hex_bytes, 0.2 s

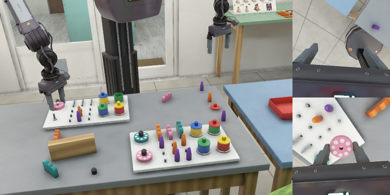R -403 595 1085, 0 100 0, -46 0 -89, 54. L 334 512 1434, 0 100 -1, -83 0 -56, 110. Base. Camera 686, -3 47 88, 100 5 0

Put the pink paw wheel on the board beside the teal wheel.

71F86D8DC7F17F681D992800800800800800800000800800800
